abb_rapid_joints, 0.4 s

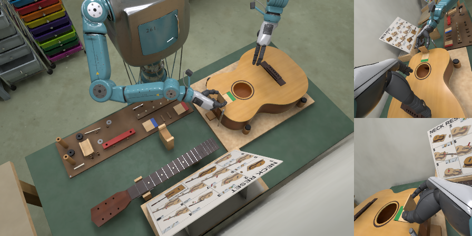R joints 53 26 -65 99 29 -31 99, 536 67 154, 2 90 -43, 100 -2 0, 28, tips 15 18 124, 15 76 125, 6 45 63. L joints 80 76 -63 113 96 -64 -9, 461 303 229, 0 0 -100, -71 71 0, 96, tips 15 12 123, 21 -106 124, 4 -106 125. Torso joints 319. Base. Camera 919 -389 1089, -38 24 -89, 52 85 0
T_ROB_R: MoveAbsJ [53.5,25.5,-64.8,98.8,28.6,-30.6,99.2], vmax, fine, tool0;
T_ROB_R: g_MoveTo 27.6;
T_ROB_R: Set_thumb [15.3,17.6,124.1];
T_ROB_R: Set_index [15.3,75.5,125.4];
T_ROB_R: Set_middle [6.2,44.8,63.0];
T_ROB_L: MoveAbsJ [79.6,75.6,-63.3,113.2,95.5,-64.5,-9.1], vmax, fine, tool0;
T_ROB_L: g_MoveTo 96.0;
T_ROB_L: Set_thumb [15.2,12.0,123.1];
T_ROB_L: Set_index [21.2,-105.7,124.2];
T_ROB_L: Set_middle [4.1,-106.2,125.3];
Set_torso [318.6];
Set_base [0.0,0.0,0.0];

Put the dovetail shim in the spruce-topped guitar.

T_ROB_R: MoveAbsJ [52.6,25.4,-64.7,98.2,27.8,-29.5,98.9], vmax, fine, tool0;
T_ROB_R: g_MoveTo 12.3;
T_ROB_R: Set_thumb [15.5,27.7,123.1];
T_ROB_R: Set_index [16.4,64.8,123.5];
T_ROB_R: Set_middle [6.2,44.3,63.2];
Set_base [0.1,0.0,0.0];
